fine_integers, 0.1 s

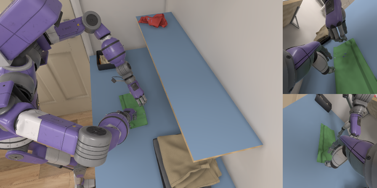R 453 -74 815, 16 -3 -99, 35 94 3, 29, tips 15 25 124, 21 69 125, 4 69 125, -13 70 122. L 530 44 829, 18 -2 -98, -31 95 -8, 30, tips 15 -24 124, 21 -69 126, 4 -69 125, -13 -70 122. Base. Camera 416 -625 1700, 13 64 -76, 97 -23 -3
45275,-7402,81528,5313,29262,12,2946,1502,2467,12444,2087,6926,12545,413,6899,12503,-1301,6980,12162,52961,4407,82893,-4837,29261,-785,3006,1506,-2424,12438,2115,-6919,12577,400,-6942,12549,-1251,-6952,12169,0,0,0

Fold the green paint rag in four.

45077,-7193,81339,3222,29388,279,2970,1503,2481,12430,2085,6923,12565,413,6912,12587,-1299,6986,12159,53576,1478,82554,-3122,29576,-401,2994,1517,-2415,12437,2113,-6923,12575,403,-6894,12544,-1250,-6956,12166,-10,-20,1
